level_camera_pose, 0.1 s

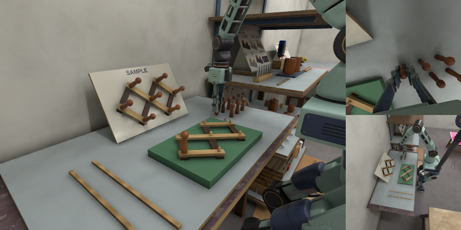R 206 298 878, 0 100 1, 66 0 75, 19. Base. Camera 1073, 0 36 93, 100 0 0
R551575470500600501566500575019 B500500500

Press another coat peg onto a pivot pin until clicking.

R550568462500600500566500575000
